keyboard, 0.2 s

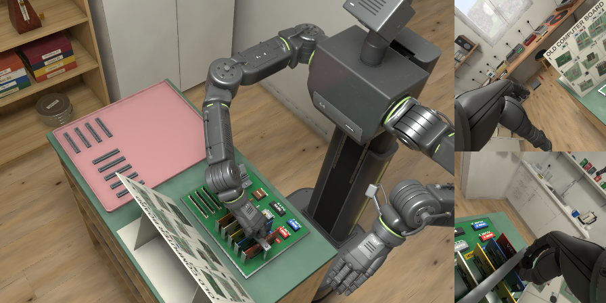R 113 1068 596, -1 100 1, 81 1 -58, 20, tips 12 23 105, 20 55 106, 5 55 105, -8 34 51, -18 34 46. L 288 862 395, 0 100 0, 79 0 61, 81, tips 13 10 103, 18 -89 104, 3 -90 105, -11 -90 102, -24 -88 86. Base. Camera 1202, 3 78 63, 100 -4 0

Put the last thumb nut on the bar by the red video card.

R> d20 f7 s13 q1 x15 ring 0 1 -1
